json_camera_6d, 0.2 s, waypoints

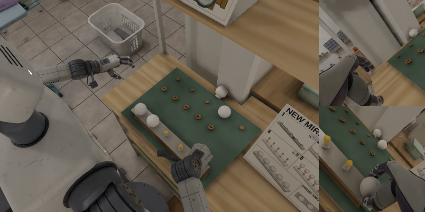R 143 211 962, 11 51 85, 52 -76 39, 46, tips 15 15 124, 24 76 126, 6 77 125, -10 43 56, -22 42 51. L -161 -164 1162, 51 23 83, -72 65 25, 71, tips 15 -4 124, 23 -90 125, 6 -90 125, -10 -40 66, -21 -39 60. Base. Camera 1022, -12 -51 -85
{"right": {"position": [0.143, 0.211, 0.962], "rotation": [-0.846, -0.402, 0.349, 0.522, -0.760, 0.389], "gripper": 0.046, "thumb": [0.015, 0.015, 0.124], "index": [0.024, 0.076, 0.126], "middle": [0.006, 0.077, 0.125], "ring": [-0.010, 0.043, 0.056], "little": [-0.022, 0.042, 0.051]}, "left": {"position": [-0.161, -0.164, 1.162], "rotation": [0.482, 0.722, -0.497, -0.715, 0.652, 0.253], "gripper": 0.071, "thumb": [0.015, -0.004, 0.124], "index": [0.023, -0.090, 0.125], "middle": [0.006, -0.090, 0.125], "ring": [-0.010, -0.040, 0.066], "little": [-0.021, -0.039, 0.060]}, "base": [0.000, 0.000, 0.000]}

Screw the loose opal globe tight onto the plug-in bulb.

{"right": {"position": [0.146, 0.211, 0.961], "rotation": [-0.512, -0.702, 0.495, 0.851, -0.492, 0.183], "gripper": 0.032, "thumb": [0.016, 0.033, 0.122], "index": [0.023, 0.069, 0.125], "middle": [0.006, 0.069, 0.123], "ring": [-0.010, 0.043, 0.056], "little": [-0.021, 0.041, 0.051]}, "left": {"position": [-0.160, -0.165, 1.162], "rotation": [0.482, 0.722, -0.497, -0.715, 0.652, 0.252], "gripper": 0.071, "thumb": [0.015, -0.003, 0.124], "index": [0.023, -0.090, 0.126], "middle": [0.006, -0.090, 0.125], "ring": [-0.010, -0.040, 0.066], "little": [-0.021, -0.039, 0.060]}, "base": [0.000, 0.000, 0.000]}
